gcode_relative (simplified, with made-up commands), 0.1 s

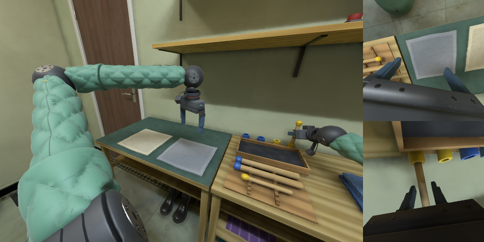R 1024 237 111, 65 65 -40, -71 70 -1, 39. L 480 498 214, 0 0 -100, 0 100 0, 110. Base. Camera 116 80 454, 55 75 -37, 80 -59 0

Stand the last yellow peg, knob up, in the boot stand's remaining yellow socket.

T1 G91 G1 X-4.2 Y-3.7 Z0.1 A0.0 B0.3 C0.0 S38.7
